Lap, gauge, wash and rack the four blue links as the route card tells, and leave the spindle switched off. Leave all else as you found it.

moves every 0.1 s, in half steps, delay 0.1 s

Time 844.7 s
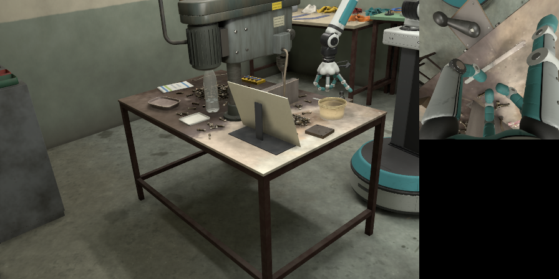C525 R634666724500600500421500439026t500479633i609465633m512517633r488517633l393465635e693523745

R501502504
hold
R501500502
R501500502l498499498
hold
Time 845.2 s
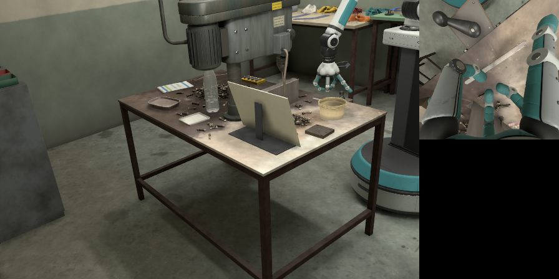C525 R634667724500600500421500439026t500479633i609465633m513517632r487517633l388464631e693523745

R501500502
R501502502500498500500
hold
R501500504
R503500503
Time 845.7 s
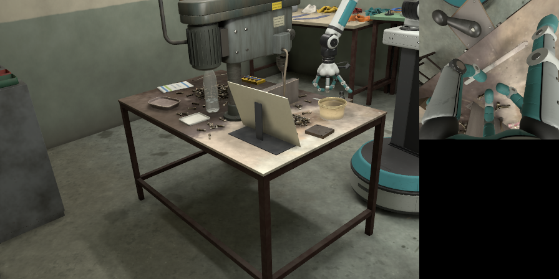C525 R634667724500600500421500438026t500479633i609465633m513517632r487517633l387463629e692524745

hold
R501500502
R501502502
hold
R501500502
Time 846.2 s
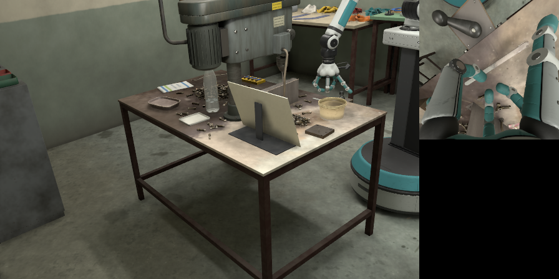C525 R634668724500600500421500438026t500479633i609465633m513517632r487517633l387463629e692524745

R501500502
R501502502
hold
R501500504
R501500504
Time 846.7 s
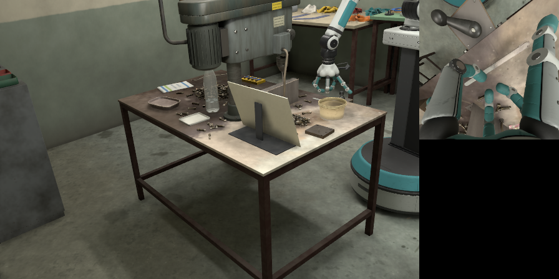C525 R634669724500600500421500438026t500479633i609465633m513517632r487517633l387463629e692524745

hold
R501502502
hold
R501500502500498500500
R501500502
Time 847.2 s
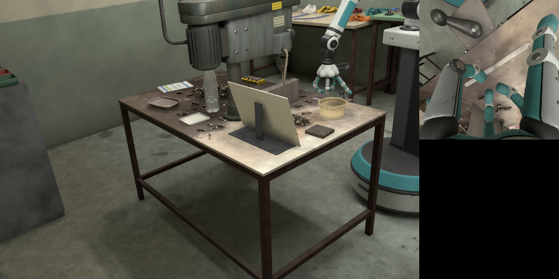C525 R634669725500600500421500438026t500479633i609465633m513517632r487517633l387463629e691525745

hold
hold
hold
R501510504
R499524504
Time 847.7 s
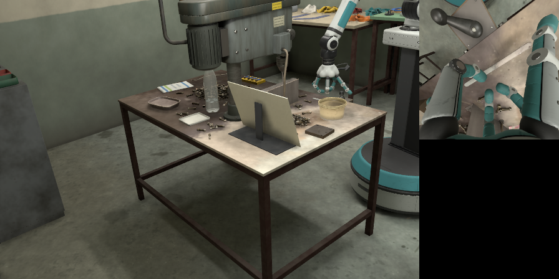C525 R634670725500600500422500438026t500479633i609465633m513517632r487517633l387463629e691525745

R499538503498500501500
R499546503
R499542503
R501530502
R501518502
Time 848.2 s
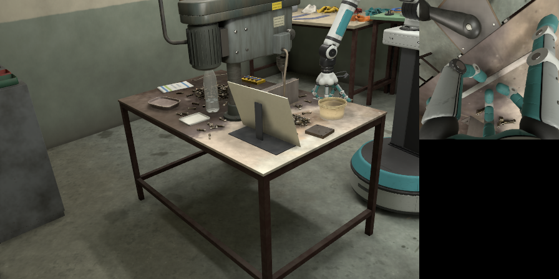C525 R634681725500600500422500438026t500479633i609465633m513517632r487517633l387463629e686532743

R501506502
hold
Rt500502500m499499500r501499500
Rt500505500m497496500r503496500
hold
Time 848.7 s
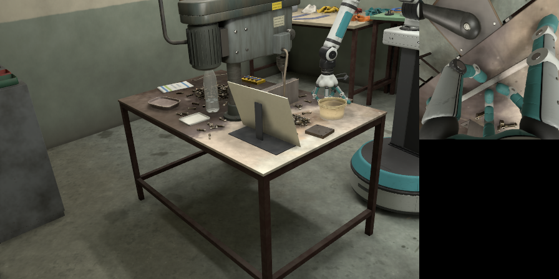C525 R634682725500600500422500438025t500481632i609465633m512517632r488517632l387463629e685533743

Rt500505500m497496500r503496500
Rt500505500m497496500r503496500
Rt500505500m497496500r503496500
Rt500505500m497496500r503496500
Rt500501499m499499499r501499499l501500500
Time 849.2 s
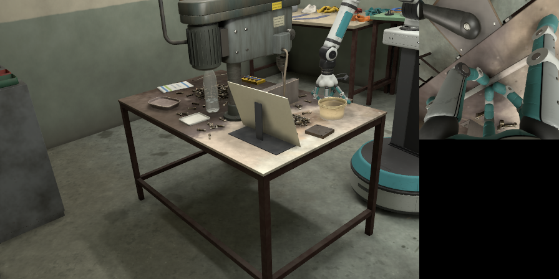C525 R634682725500600500422500438012t500487633i609465633m509512633r492512633l387463629e685533743

Rt500503497i502499498m498497497r501497497l503501502
Rt500503496i498500501m498497496r501497496l506502505
Ri496501503m499497497l505502504
Rt500503498i496501503l504501503
Ri497501503r501497498l504501503
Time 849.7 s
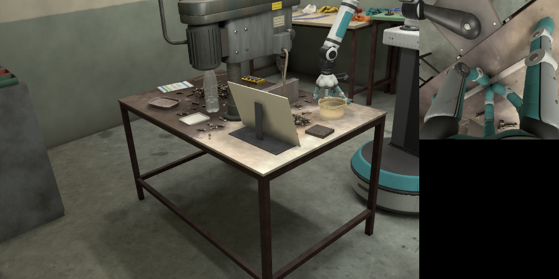C525 R634682725500600500422500438011t500487632i606466635m508512632r492512632l394466635e685533743

hold
hold
Rt500504497i497501503m500498499r500498499l503501502
hold
hold
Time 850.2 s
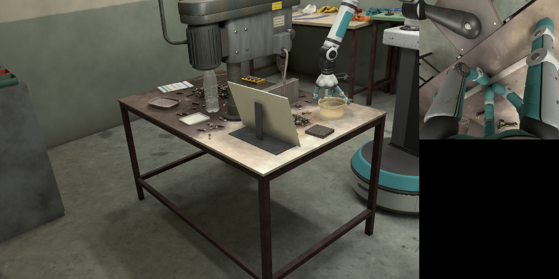C525 R634682725500600500422500438011t500487633i606465636m507511632r492511632l396466637e685533743

R502498499
R502492499
R503486501m501497499r499497499
R501476502
R501464502
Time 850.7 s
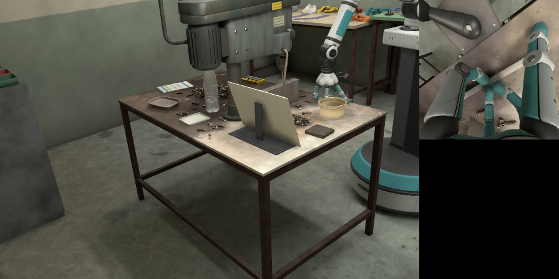C525 R634680725500600500422500438011t500487633i601467639m508511632r492511632l402468641e686532743

R506450500498496501500
R516436497500486500500
R532424493500468500500
R549418490500448500500
R562414490500434500500
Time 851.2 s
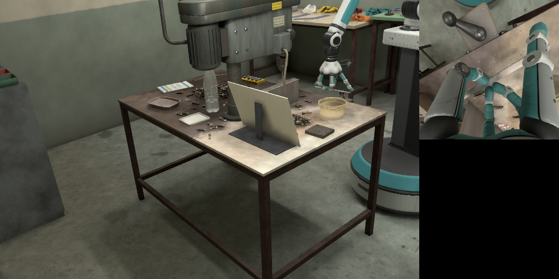C525 R639663724500600499434499425011t500487633i601467639m508511632r492511632l403468642e695521745

R564412489500430500500
R565410486502430499500
R565412486502432499500
R557422489501440497500
R544440493499452498500t500505496m502497500r498498500
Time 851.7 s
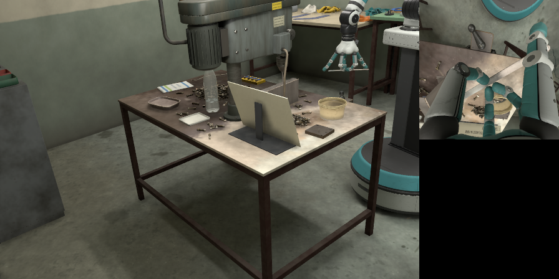C525 R656639720499600500494500400011t500487633i601467639m508511632r492511632l403468642e717503749

R526464495499470498500
R510484499499488498500
hold
hold
hold
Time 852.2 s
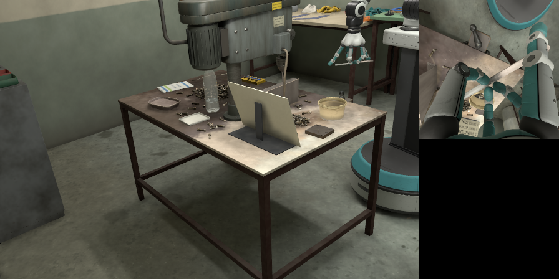C525 R661633719500600500513500401012t500487632i601467639m509512634r491512633l403468642e726499752

Rm500497497r500497498 B501504500
B504510499
B506518499
B508525499
B511532498
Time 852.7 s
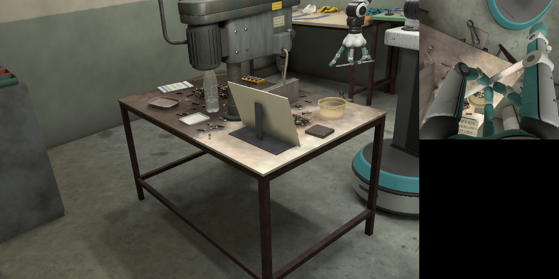C525 R662633714500600500512500401012t500487632i601467639m509512633r491512633l403468642e727499748

B513538498
B515544497
B516549497
B518554497
B520558497
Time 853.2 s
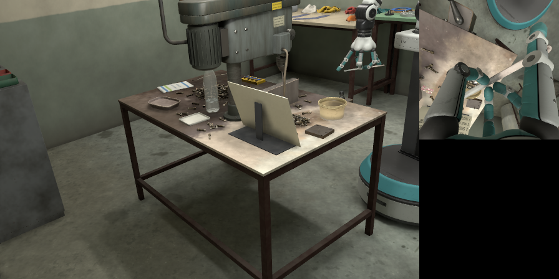C525 R665633690500600500511500401012t500487632i601467639m509512633r491512633l403468642e730499725

B521561496
B521563496
Rt500504497m499497498r501497498 B522565496
B522566497
B522566497
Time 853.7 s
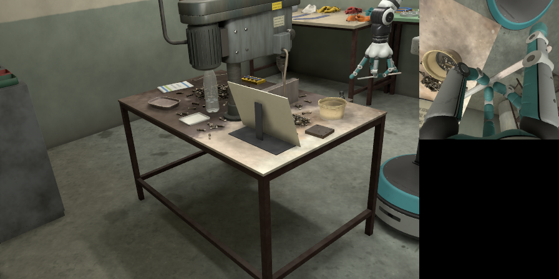C525 R668633655500600500510500400012t500487632i601467639m509512633r491512633l403468642e734499690

B522566496
B522564496
B521562496
B520558497
B518554497
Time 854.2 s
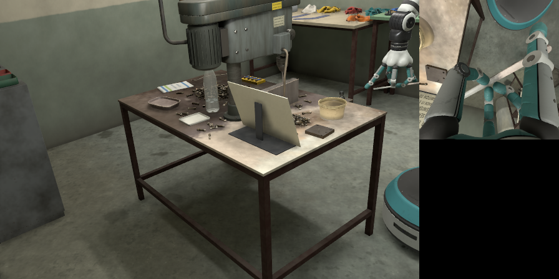C525 R672633619500600500508500400012t500487632i601467639m509512633r491512633l403468642e738499653

B516550497
B515545497
B513540498
B511533498
Rm498497498r502498498 B509526498
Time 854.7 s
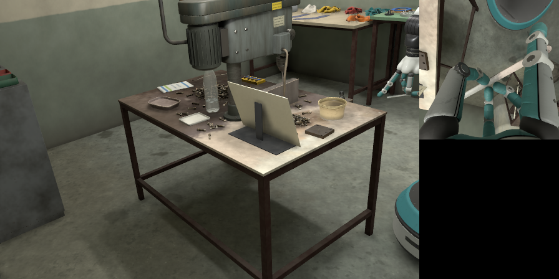C525 R674633594500600500507500400012t500487632i601467639m509512633r491512633l403468642e741499625

B507519499
B504513500
hold
B504501500
B510501500
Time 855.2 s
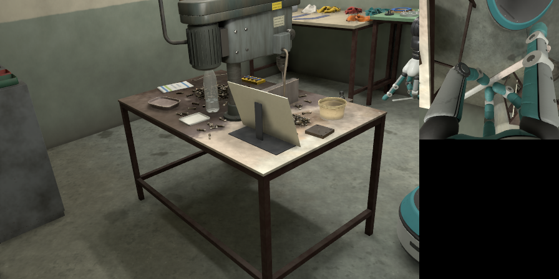C525 R675633586500600500507500400012t500487632i601467639m508512632r492512632l403468642e742499616

B518503500
B525505501
B532507501
B538507501
B543508502
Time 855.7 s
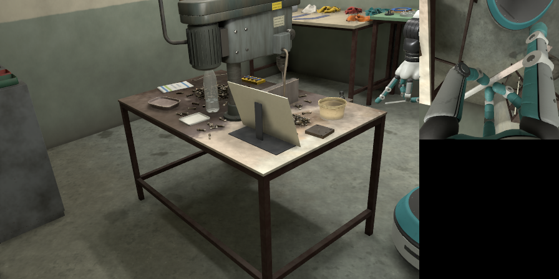C525 R664633579500600500507500400012t500487632i601467639m508512632r492512632l403468642e732499609

B547509502
B550509502
B551509502
B552510502
B552510501
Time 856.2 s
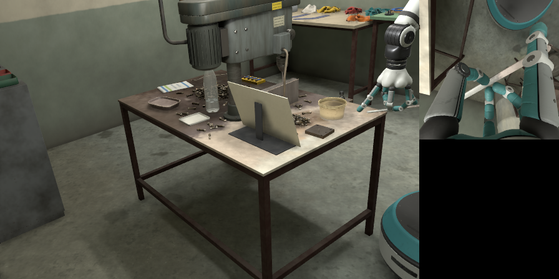C525 R642633562500600500508500400012t500487632i601467639m508512632r492512632l403468642e710499594

B551509501
B549509502
Rm500496498r500497499 B546508502
B541507501
B535507501
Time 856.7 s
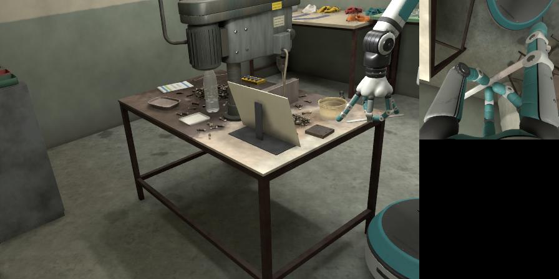C525 R619633546500600500509500400012t500487632i601467639m508512632r492512632l403468642e687499578

B529506501
B522504501
B515502501
B507501500
hold
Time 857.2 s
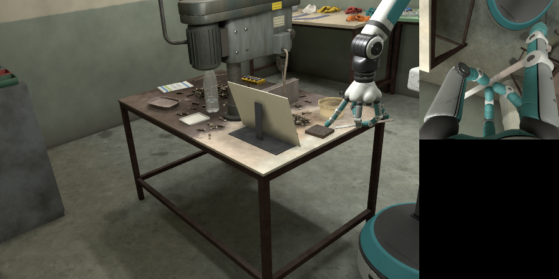C525 R609633538500600500509500400012t500487632i601467639m508512632r492512632l403468642e675499569

hold
hold
hold
hold
hold
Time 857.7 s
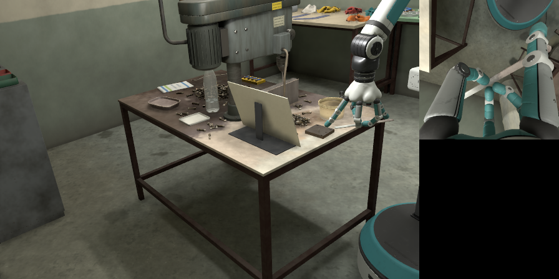C525 R609633538500600500509500400012t500487632i601467639m508512632r492512632l403468642e675499569

hold
hold
B503501500
B507502500
B512502500
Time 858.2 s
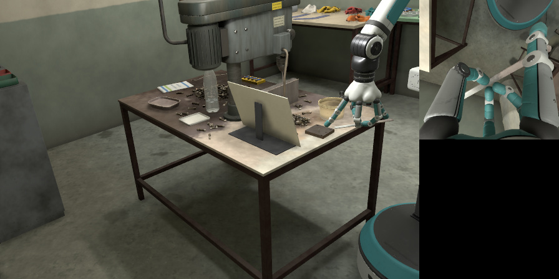C525 R608633538500600500509500400012t500487632i601467639m508512632r492512632l403468642e674499568

B517503500
B522505500
B527506500
B531507500
B535507500
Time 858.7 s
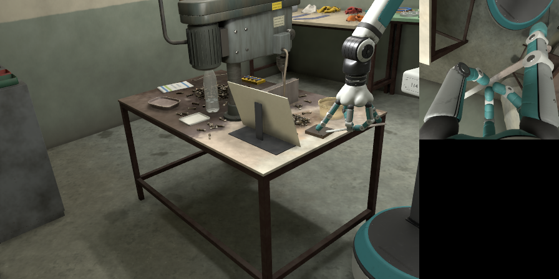C525 R599633531500600500509500400012t500487632i601467639m508512632r492512632l403468642e666499562

B538508501
Rm501496499r499497499 B541509501
B545510500
B548510500
B550510500
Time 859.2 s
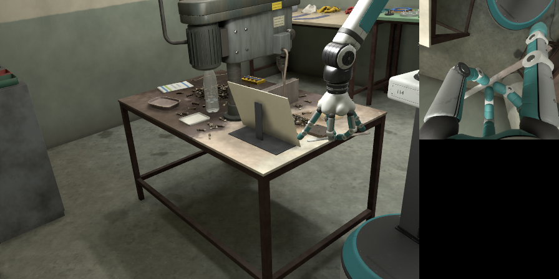C525 R580633517500600500509500400012t500487632i601467639m509512633r491512633l403468642e648499549

B552511500
B554512500
B555512501
B556512501
B556512500
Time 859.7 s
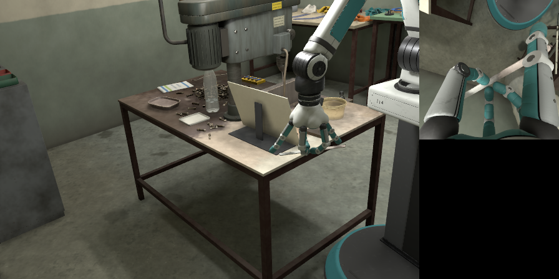C525 R556633498500600500509500400012t500487632i601467639m509512633r491512633l403468642e624499531

B556512500
B556512500
B556512501
B554512501
B552511500
